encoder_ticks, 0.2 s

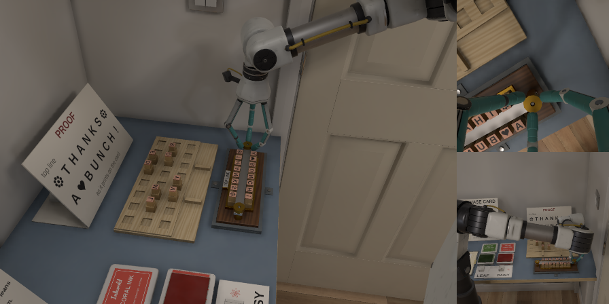R joints 55 73 -82 104 73 -67 162, 467 -468 58, 0 0 -100, -62 -78 0, 23, tips 0 -18 199, 16 9 199, -16 8 200. Torso joints 488. Base. Camera 138 265 691, 36 -68 -64, -86 -50 5
2671,2877,1111,3226,2877,1284,3889,23,0,-18,199,16,9,199,-16,8,200,488,0,0,2048

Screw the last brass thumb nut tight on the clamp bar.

2672,2877,1111,3225,2878,1283,3888,28,0,-21,199,18,10,199,-17,9,199,488,0,0,2048
